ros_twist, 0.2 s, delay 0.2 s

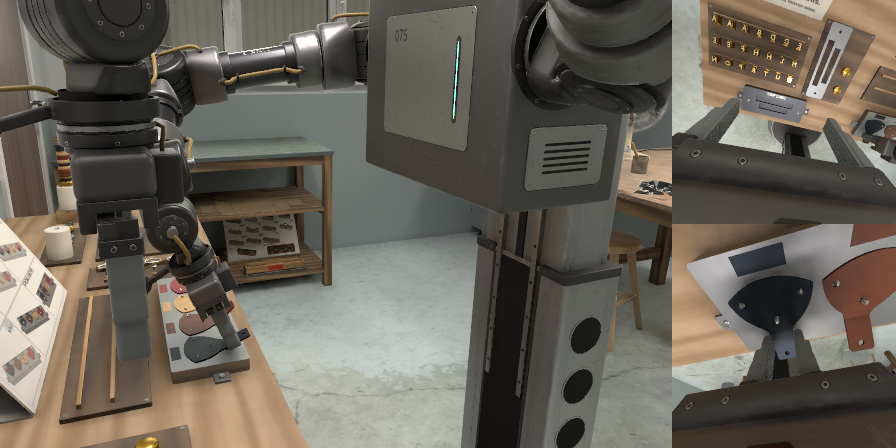R 387 -127 27, -35 1 -94, -4 -100 0, 26. L 535 249 273, 0 0 -100, 0 -100 0, 110. Base. Camera 539 655 450, -38 -88 -29, -92 39 1

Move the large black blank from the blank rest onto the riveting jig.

right_twist: {linear: {x: 0.008, y: -0.002, z: 0.004}, angular: {x: -0.01, y: 0.65, z: 0.00}}
right_gripper: {position: 0.000}
left_twist: {linear: {x: 0.000, y: 0.000, z: 0.000}, angular: {x: 0.00, y: 0.00, z: 0.00}}
left_gripper: {position: 0.110}
cmd_vel: {linear: {x: 0.000, y: 0.000}, angular: {z: 0.00}}
